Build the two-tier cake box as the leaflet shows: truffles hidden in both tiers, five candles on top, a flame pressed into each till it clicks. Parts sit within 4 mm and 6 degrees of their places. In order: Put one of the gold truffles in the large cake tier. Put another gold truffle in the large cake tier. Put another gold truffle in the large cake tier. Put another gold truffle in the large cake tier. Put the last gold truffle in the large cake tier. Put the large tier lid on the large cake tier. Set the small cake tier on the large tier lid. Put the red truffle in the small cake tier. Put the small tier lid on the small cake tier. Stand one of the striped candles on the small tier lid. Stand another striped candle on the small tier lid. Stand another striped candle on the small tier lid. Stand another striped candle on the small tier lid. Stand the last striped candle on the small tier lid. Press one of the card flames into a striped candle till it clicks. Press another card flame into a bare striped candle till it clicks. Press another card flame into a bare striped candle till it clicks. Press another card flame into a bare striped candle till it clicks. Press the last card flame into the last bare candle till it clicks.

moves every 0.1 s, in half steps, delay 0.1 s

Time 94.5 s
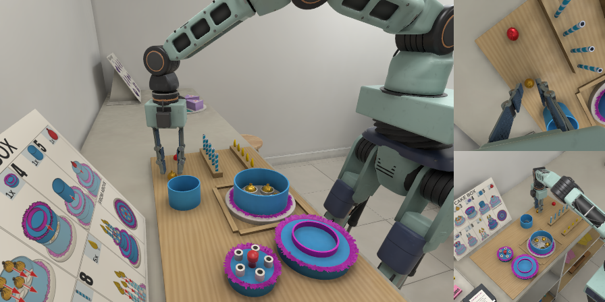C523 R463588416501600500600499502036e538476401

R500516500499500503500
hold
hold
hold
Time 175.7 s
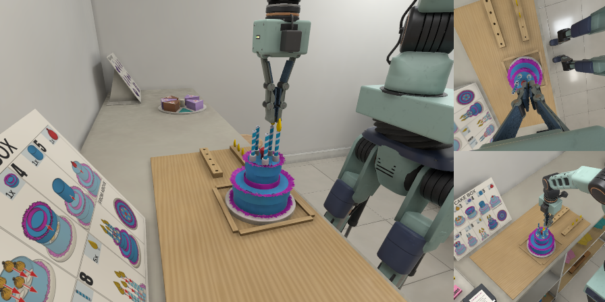C523 R527541393501600499595500531003e597417393

R496510497
R499508498
hold
R503500501
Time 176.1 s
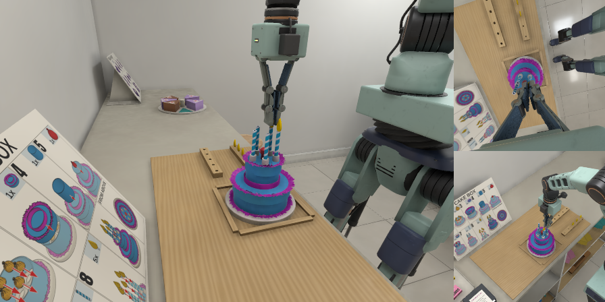C523 R526542393500600499595500531003e595418392

R504498503
hold
hold
hold
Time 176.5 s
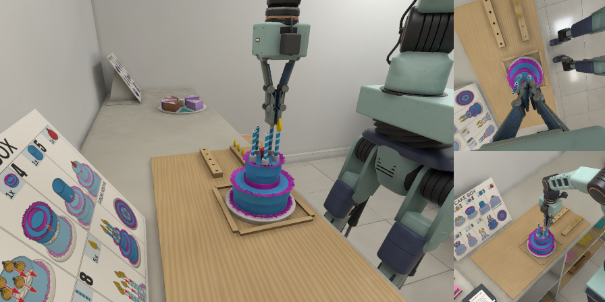C523 R527542393500600499595500531003e596418393

R500500500500500500510
R500500500500500500508
hold
hold
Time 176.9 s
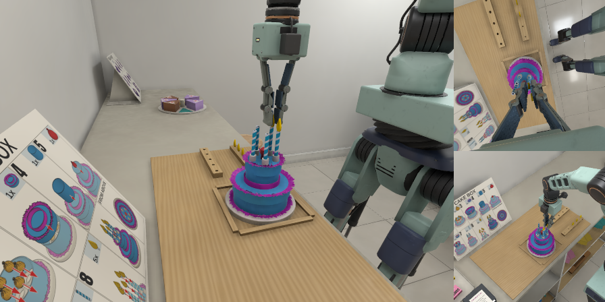C523 R527542393501600499595500531014e596418393

R500490500
R500460500
R499430503
R498408508
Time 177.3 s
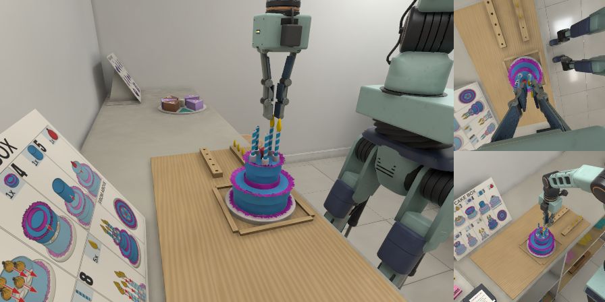C523 R527536393500600499595500531014e598416394

R496420522
R491484550
R483546573
R478576585
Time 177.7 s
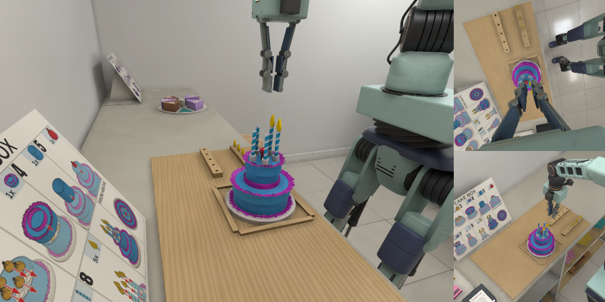C523 R525528403501600499595500531014e600413401

R479578584
R482574580e436528487
R483574582
R482574580
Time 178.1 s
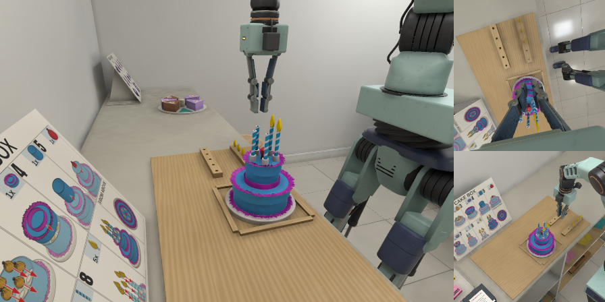C523 R521543418501600499595500531014e588418399

R481574583
R482572580
R482576580
R482580576
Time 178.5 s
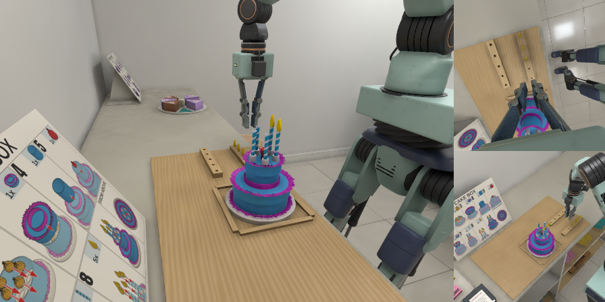C523 R517559436501600499595499531014e572426403

R485580565
R491584541
R495580516
R499562503
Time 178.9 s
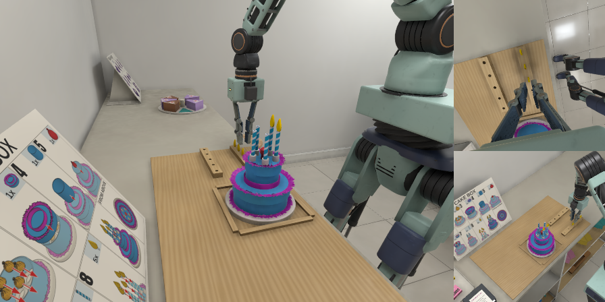C523 R515578448501600499595499531014e556437412

R499540498
R500520500
hold
hold
